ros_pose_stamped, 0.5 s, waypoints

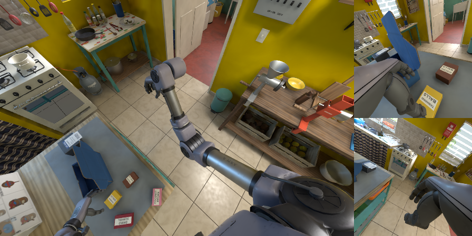R 633 -134 421, -2 17 -99, 94 34 4, 36, tips 15 22 124, 23 72 125, 5 73 125, -13 73 122, -34 73 109. L 350 379 119, -4 -30 -95, -99 15 -1, 79, tips 15 0 124, 25 -93 126, 5 -94 125, -15 -93 122, -37 -89 109. Base. Camera 216 -33 914, 41 -24 -88, -51 -86 0
right_pose: {position: {x: 0.6328, y: -0.1341, z: 0.4214}, orientation: {x: -0.573, y: -0.815, z: -0.064, w: 0.056}}
right_gripper: {position: 0.0358}
right_thumb: {thumb_x: 0.0153, thumb_y: 0.0217, thumb_z: 0.1239}
right_index: {index_x: 0.0228, index_y: 0.0724, index_z: 0.1251}
right_middle: {middle_x: 0.0050, middle_y: 0.0727, middle_z: 0.1251}
right_ring: {ring_x: -0.0131, ring_y: 0.0726, ring_z: 0.1218}
right_little: {little_x: -0.0336, little_y: 0.0733, little_z: 0.1091}
left_pose: {position: {x: 0.3504, y: 0.3792, z: 0.1188}, orientation: {x: 0.644, y: -0.750, z: 0.101, w: 0.113}}
left_gripper: {position: 0.0786}
left_thumb: {thumb_x: 0.0150, thumb_y: 0.0002, thumb_z: 0.1242}
left_index: {index_x: 0.0247, index_y: -0.0931, index_z: 0.1256}
left_middle: {middle_x: 0.0050, middle_y: -0.0935, middle_z: 0.1253}
left_ring: {ring_x: -0.0149, ring_y: -0.0934, ring_z: 0.1217}
left_little: {little_x: -0.0369, little_y: -0.0890, little_z: 0.1090}
base: {forward: 0.0000, left: 0.0000, turn_left: 0.000}

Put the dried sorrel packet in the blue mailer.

right_pose: {position: {x: 0.6448, y: -0.1151, z: 0.4238}, orientation: {x: -0.578, y: -0.813, z: -0.036, w: 0.060}}
right_thumb: {thumb_x: 0.0148, thumb_y: 0.0217, thumb_z: 0.1238}
right_index: {index_x: 0.0226, index_y: 0.0724, index_z: 0.1250}
right_middle: {middle_x: 0.0050, middle_y: 0.0731, middle_z: 0.1251}
right_ring: {ring_x: -0.0136, ring_y: 0.0734, ring_z: 0.1218}
right_little: {little_x: -0.0340, little_y: 0.0733, little_z: 0.1091}
left_pose: {position: {x: 0.2023, y: 0.3339, z: 0.0755}, orientation: {x: 0.542, y: -0.832, z: 0.068, w: 0.097}}
left_gripper: {position: 0.0785}
left_thumb: {thumb_x: 0.0151, thumb_y: 0.0004, thumb_z: 0.1242}
left_index: {index_x: 0.0250, index_y: -0.0933, index_z: 0.1256}
left_middle: {middle_x: 0.0050, middle_y: -0.0937, middle_z: 0.1253}
left_ring: {ring_x: -0.0148, ring_y: -0.0928, ring_z: 0.1215}
left_little: {little_x: -0.0377, little_y: -0.0924, little_z: 0.1072}
base: {forward: 0.0001, left: -0.0001, turn_left: 0.000}
